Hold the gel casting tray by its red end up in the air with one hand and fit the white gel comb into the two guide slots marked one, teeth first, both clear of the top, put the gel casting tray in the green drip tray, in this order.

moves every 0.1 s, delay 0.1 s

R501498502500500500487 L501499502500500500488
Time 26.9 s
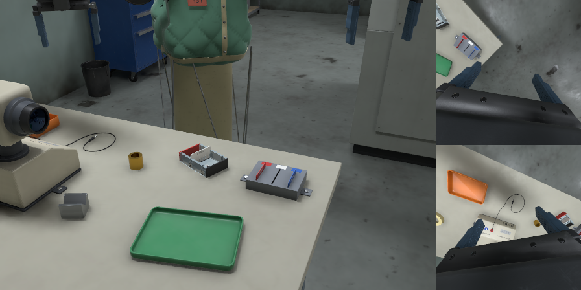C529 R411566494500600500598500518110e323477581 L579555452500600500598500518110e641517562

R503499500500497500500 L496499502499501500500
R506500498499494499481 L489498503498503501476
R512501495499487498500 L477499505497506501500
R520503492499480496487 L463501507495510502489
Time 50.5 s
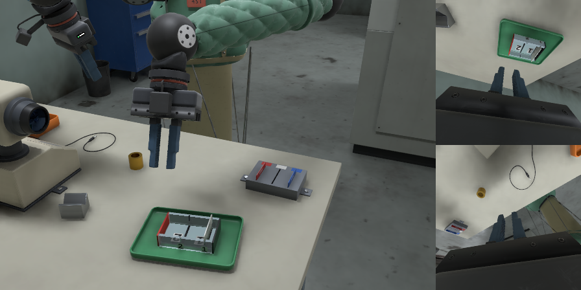C529 R430577466524594523433499574017e334498547 L475593396491587452598500481019e563542520

done
